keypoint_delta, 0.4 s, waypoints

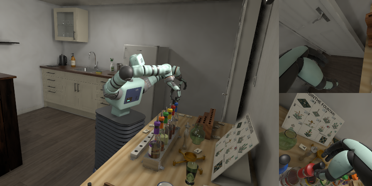R 253 327 1151, 0 100 0, 57 0 -82, 32, tips 13 17 104, 18 62 105, 3 61 105. L 436 376 1701, 0 100 0, -88 0 -47, 44, tips 13 -11 105, 18 -68 105, 3 -68 106. Base. Camera 1448, 2 25 97, 100 -6 0

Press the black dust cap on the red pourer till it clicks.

R508488481504500496498500503t500500500i500500500m500500500 L500500500496500498504500502t500500500i500500500m500500500 B500500500
